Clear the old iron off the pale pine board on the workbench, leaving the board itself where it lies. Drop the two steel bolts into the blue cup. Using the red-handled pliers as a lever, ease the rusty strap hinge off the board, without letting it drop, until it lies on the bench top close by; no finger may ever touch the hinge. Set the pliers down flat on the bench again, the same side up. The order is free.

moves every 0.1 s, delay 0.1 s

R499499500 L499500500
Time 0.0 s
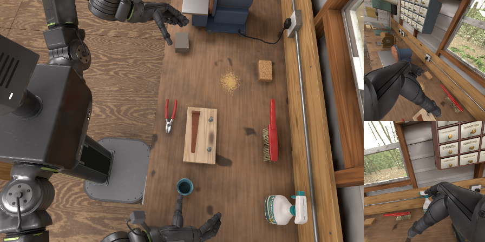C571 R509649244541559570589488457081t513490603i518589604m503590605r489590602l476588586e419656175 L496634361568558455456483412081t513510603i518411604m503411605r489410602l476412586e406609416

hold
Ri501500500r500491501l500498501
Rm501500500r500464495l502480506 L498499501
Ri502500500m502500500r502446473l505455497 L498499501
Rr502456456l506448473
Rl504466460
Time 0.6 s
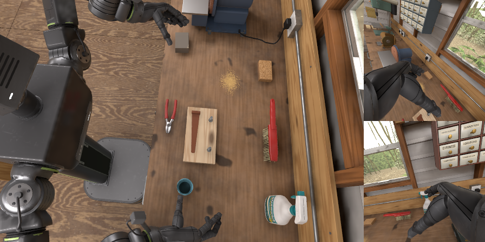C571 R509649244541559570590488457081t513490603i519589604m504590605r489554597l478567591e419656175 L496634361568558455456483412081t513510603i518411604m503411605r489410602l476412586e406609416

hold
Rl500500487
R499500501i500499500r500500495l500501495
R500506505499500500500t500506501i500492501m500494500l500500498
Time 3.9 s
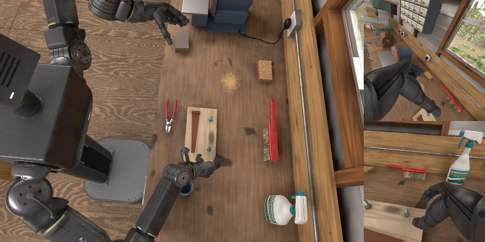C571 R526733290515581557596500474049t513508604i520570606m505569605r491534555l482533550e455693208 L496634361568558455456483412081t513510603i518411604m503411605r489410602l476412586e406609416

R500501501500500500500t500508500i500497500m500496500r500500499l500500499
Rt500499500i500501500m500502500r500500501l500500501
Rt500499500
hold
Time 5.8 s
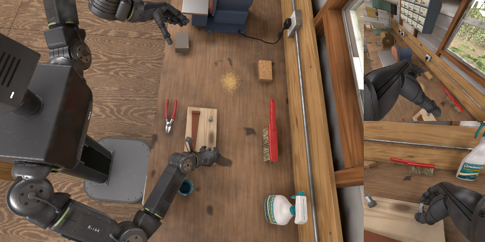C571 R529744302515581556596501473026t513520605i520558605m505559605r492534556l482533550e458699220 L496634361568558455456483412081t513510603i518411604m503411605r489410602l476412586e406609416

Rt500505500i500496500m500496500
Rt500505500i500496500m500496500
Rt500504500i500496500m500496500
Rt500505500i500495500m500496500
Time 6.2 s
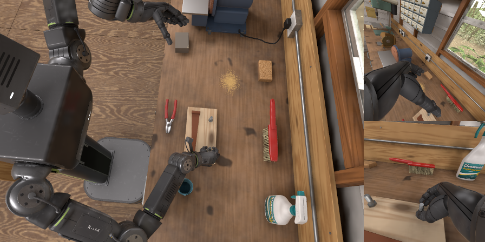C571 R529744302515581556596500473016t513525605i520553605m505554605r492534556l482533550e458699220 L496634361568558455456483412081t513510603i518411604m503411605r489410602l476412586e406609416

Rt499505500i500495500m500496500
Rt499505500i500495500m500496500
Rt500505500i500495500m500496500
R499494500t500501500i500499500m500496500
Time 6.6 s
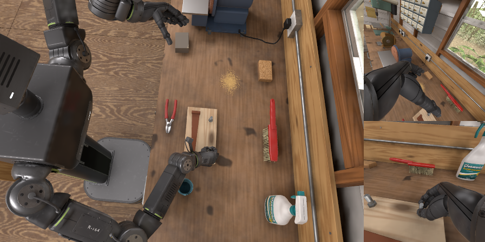C571 R529744301515581556596500473008t512529605i520549606m505550605r492534556l482533550e458699220 L496634361568558455456483412081t513510603i518411604m503411605r489410602l476412586e406609416

R499484500m500495500
R497472497t500503499i500497499m501500500
R493462491500499500500t501510497i499494498m500499499r500500499
R486463479497497500500t502515495i499492498m500497498r500500497l501500498
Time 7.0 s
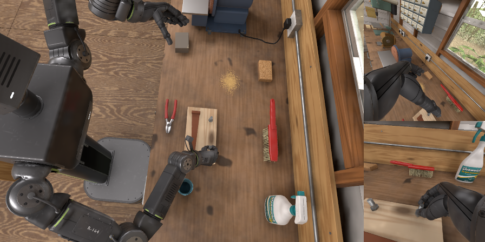C571 R528737301515581556596500473006t512530605i520548606m506548605r492534556l482533550e459696217 L496634361568558454456483412081t513510603i518411604m503411605r489410602l476412586e406609416

R476472465494493501500t502517494i498492497m499494497
R468483453492490501500i498492497m499492496
R464491447491488501500m499491495r500500498l501500498
R462496445491488502500r500500498
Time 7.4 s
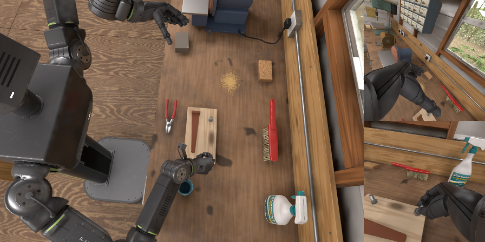C571 R521729289511585552598499481001t512533604i520546605m505549605r492534553l482533548e456690207 L496634361568558454456482412081t513510603i518411604m503411605r489410602l476412586e406609416

R462497445491489502500r500500498l501500498
R463501448491489502500
R466507453492490502500r500500498l500500498
R473515464494492501500
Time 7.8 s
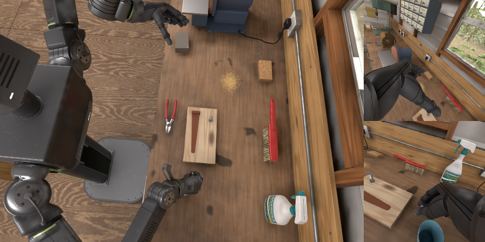C571 R508729271504590543600499493001t512533604i520546605m504548605r492534551l483533546e444682191 L496634361568558454456483412081t513510603i518411604m503411605r489410602l476412586e406609416

R483523477496495501500e483494488
R492527489t502513495r500501498l500501499
R497525496
R498518499
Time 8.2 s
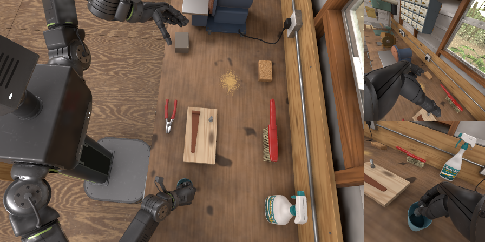C571 R503738263500592539600500499001t512533604i520546605m504548605r492534549l482534544e436680186 L496634361568558455456483412081t513510603i518411604m503411605r489410602l476412586e406609416

R499510500
R499503500
Rr500501499l500501499
hold
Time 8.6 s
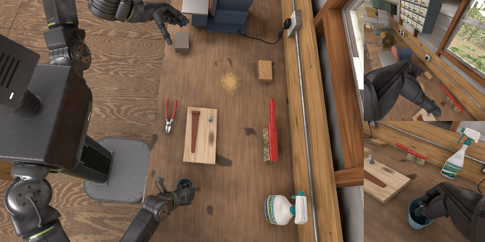C571 R503740263500592539600500499001t512533604i520546605m504548605r492534548l482534544e436681186 L496634361568558455456483412081t513510603i518411604m503411605r489410602l476412586e406609416

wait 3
Rm500491495r499501499
R499499501
hold
hold
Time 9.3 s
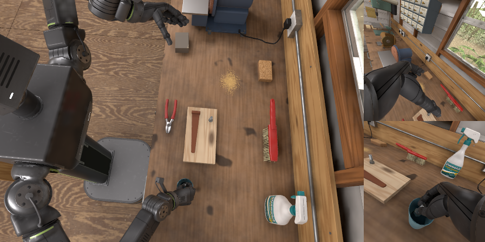C571 R503740263500592539600500499001t512533604i520546605m504548605r491536547l482535543e436681186 L496634361568558455456483412081t513510603i518411604m503411605r489410602l476412586e406609416

hold
R498499501t502509497i499495498m500493496
R498498502t501503499i500498499m500497499
Rt500499500i500501500m500501500
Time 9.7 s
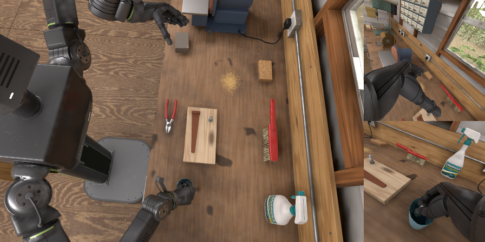C571 R503740263500592539600500499002t512533604i521546605m504548605r491536547l482535543e437682186 L496634361568558455456483412081t513510603i518411604m503411605r489410602l476412586e406609416

Rt500499500i500501500m500502500
R499498501t500498500i500502500m500502500
Rt500498500i500502500m500503500
R499497500t500494500i500507500m500506500r500499501l500500501
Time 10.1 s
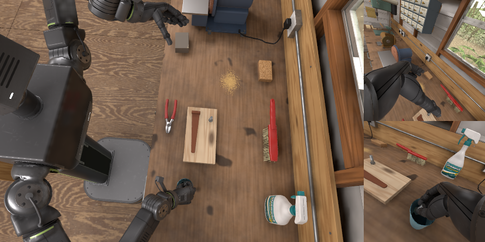C571 R503740264500592539600500499006t512531604i521548605m504551605r491536547l482535543e437682186 L496634361568558455456483412081t513510603i518411604m503411605r489410602l476412586e406609416

R499495500t500489500i499512500m500511500l501498502
R499487500t500484500i499515500m501515500r500498505l500498504
R500479502t500484500i499515500m501513500r500499504l500499503
R506475514502500500500i500510500l500500502
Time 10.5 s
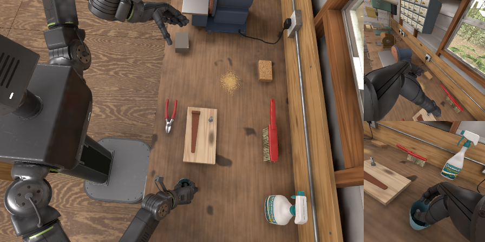C571 R503736264500592539600500499036t512516604i520563605m505566605r491534551l482533546e437680186 L496634361568558455456483412081t513510603i518411604m503411605r489410602l476412586e406609416

R512476528504501500500r500500502l501500501
R519484543505501500500l501500501
R523493552506501500500r500500502l500500501
R525499558507501500500l500500501
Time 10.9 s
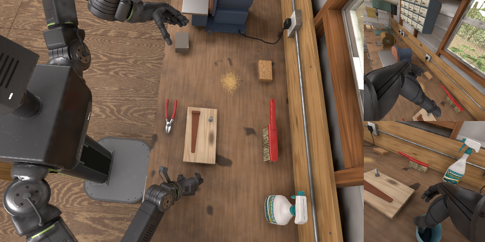C571 R507730274500590543600500498046t512510604i520568605m505569605r491534553l482533547e443681190 L496634361568558455456483412081t513510603i518411604m503411605r489410602l476412586e406609416

R526502559507501499500r500500502l500500501
R526502559507502499500l500500501
R525503559507502499500r500500502l500500501
R525503559508502499500l500500501
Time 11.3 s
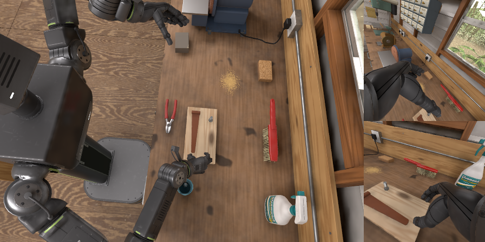C571 R517731294501587550600501497046t512510604i520568605m505569605r491534555l482533549e455687204 L496634361568558455456483412081t513510603i518411604m503411605r489410602l476412586e406609416

R526502559508502499500l501500501
R526502559508502499500
R525503557507502499500
R520508546505501498500
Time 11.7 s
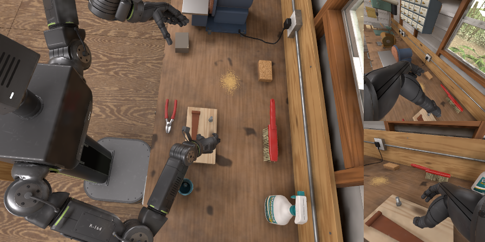C571 R526732315502582558600501495046t512510604i520568605m505569605r491534556l482533550e464692222 L496634361568558455456483412081t513510603i518411604m503411605r489410602l476412586e406609416

R514511533504501499500
R507509518
hold
hold
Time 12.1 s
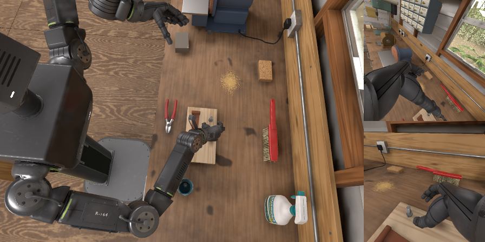C571 R531735326502579561600501495046t512510604i520568605m505569605r491534556l482533550e467695235 L496634361568558455456483412081t513510603i518411604m503411605r489410602l476412586e406609416

R499500499
hold
hold
hold
hold
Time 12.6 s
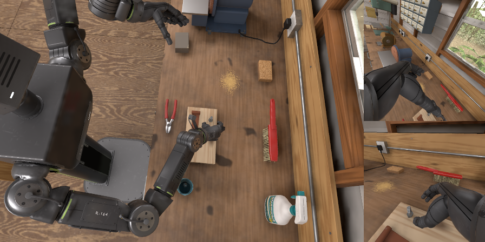C571 R531735327503579561600501494046t512510604i520568605m505569605r491534556l482533550e467695236 L496634361568558455456483412081t513510603i518411604m503411605r489410602l476412586e406609416

R499499498
hold
hold
hold
R500505505500500499500t501503500i500497500m500497500
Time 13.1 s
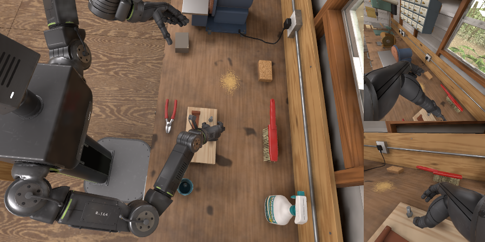C571 R531735326503579561600501494046t512510604i520568605m505569605r491534556l482533550e467695236 L496634361568558454456483412081t513510603i518411604m503411605r489410602l476412586e406609416

R501512512t501505500i500495500m500495500
R502519521t500505500i500495500
R502522525t500504500i500495500m500495500
R501520521t500504500i500495500m500495500
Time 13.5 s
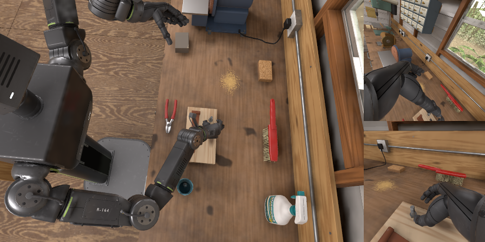C571 R532740331503579561600500495037t513514604i520564605m505564605r491534556l482533550e467697240 L496634361568558455456483412081t513510603i518411604m503411605r489410602l476412586e406609416

R500514514t500504500i500495500m500495500
R500507507t500504500i500495500m500495500
Rt500504500i500495500m500495500
Rt500504500i500495500m500495500
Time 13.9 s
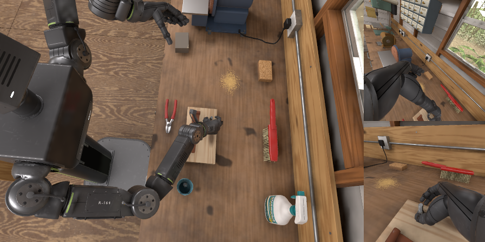C571 R533745336503579561600500495025t513519604i520557605m505558605r491534556l482533550e466699248 L496634361568558455456483412081t513510603i518411604m503411605r489410602l476412586e406609416

Rt500504500i500495500m501495500
Rt500504500i500495500m501495500
Rt500504500i500495500m500495500
Rt500504500i500494500m500495500
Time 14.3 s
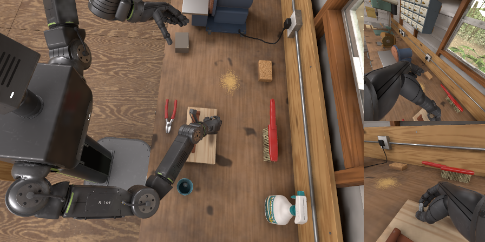C571 R533745336503579561600500494016t513523604i520552605m506552605r491534556l482533550e466699248 L496634361568558454456483412081t513510603i518411604m503411605r489410602l476412586e406609416

Rt500504500i500494500m500494500
Rt500504500i500494500m500494500
Rt500504500i500494500m500494500
R499494499t500503499i499498499m500498499
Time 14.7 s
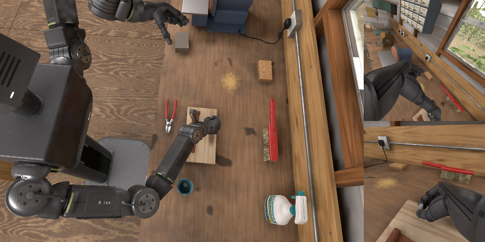C571 R533745336504579561600500494007t513526605i521545606m506546606r491534556l482533550e466699248 L496634361568558454456483412081t513510603i518411604m503411605r489410602l476412586e406609416

R499485499t500509497i499496498m499497497r500500498l500500499
R497472496t501515495i498495497m499495496l500500498
R495461490t501515494m499493496r500500497
R490461477498500500500t501509497i499497499m500494498l501500498
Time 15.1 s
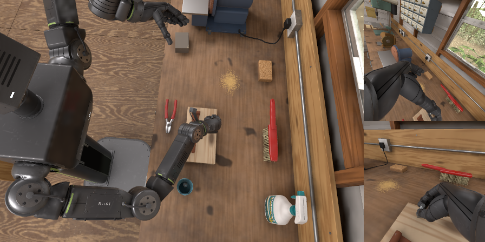C571 R532737335504579561600500494003t513529604i520544605m505546605r491534554l482533548e468696245 L496634361568558454456482412081t513510603i518411604m503411605r489410602l476412586e406609416

R484471461496499500500t501510497i499496498m500493497r500500498l501500498
R479483447495499500500t500511497i499494498r500500498
R476492440494498500500t500513496m499492496r500500498l500500498
R475496438494498501500r500500498l500500498
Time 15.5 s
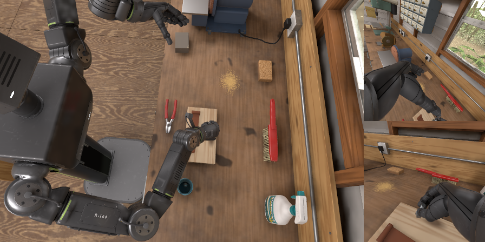C571 R528730323504582558600499494003t513529604i520543605m505546605r492534552l483533546e468693233 L496634361568558454456482412081t513510603i518411604m503411605r489410602l476412586e406609416

R475498438494498501500r500500498
R475499437494499501500r500500498l500501498
R475499437494499501500
R475499437494499501500
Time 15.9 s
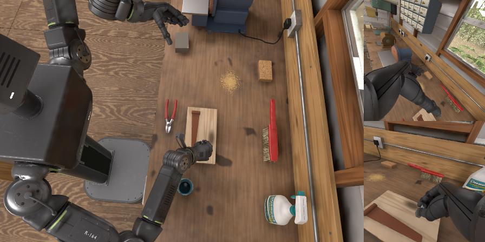C571 R519729301503585552600499496001t514530604i520542605m504546605r492534549l482534544e461690214 L496634361568558454456482412081t513510603i518411604m503411605r489410602l476412586e406609416

R475498437494498501500m500491495r500501499l500501499
R475498437494498501500
R475498437494498501500
R475500439494499501500
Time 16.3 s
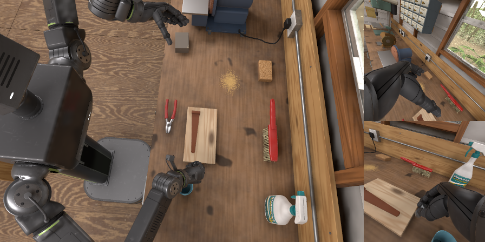C571 R511729280502589546600499497001t514530604i520542605m504546605r492534548l482535543e450684197 L496634361568558454456483412081t513510603i518411604m503411605r489410602l476412586e406609416

R476504441494499501500t498511496r500501499
R479511451495499501500
R486520467
R493525483t498509497i499498499m500492496r500501499
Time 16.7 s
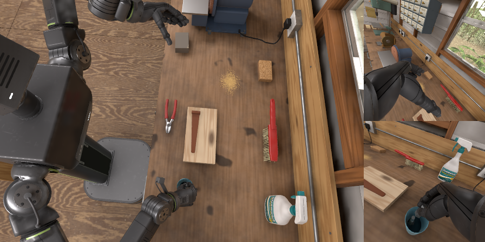C571 R503732260501592540600500498001t513530604i520542605m504546605r492535547l482535543e434678184 L496634361568558454456483412081t513510603i518411604m503411605r489410602l476412586e406609416

R497524494t498508497m500493496e498505501
R499518498t498507498m501493497
Ri499498499
hold
